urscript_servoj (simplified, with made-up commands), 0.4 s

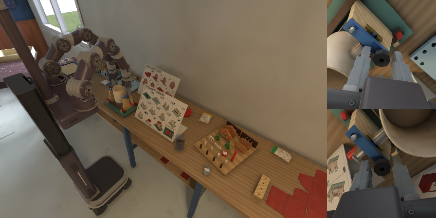R joints -21 48 22 82 0 28 -128, 472 -35 179, 0 0 -100, 52 86 0, 33. L joints -5 44 24 88 -1 24 130, 472 154 179, -1 1 -100, 83 56 0, 33. Torso joints 923. Base. Camera -209 -1006 993, 57 49 -65, 66 -76 0
right: servoj([-0.3590, 0.8369, 0.3769, 1.4340, -0.0012, 0.4949, -2.2373])
right: rq_move(164)
left: servoj([-0.0882, 0.7737, 0.4148, 1.5364, -0.0140, 0.4221, 2.2651])
left: rq_move(164)
set_torso([0.923])
set_base([0.000, 0.000, 0.0000])

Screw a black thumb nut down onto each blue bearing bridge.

right: servoj([-0.3598, 0.8364, 0.3786, 1.4270, 0.0000, 0.5035, -2.8681])
left: servoj([-0.0869, 0.7706, 0.4217, 1.5298, -0.0139, 0.4257, 2.8924])
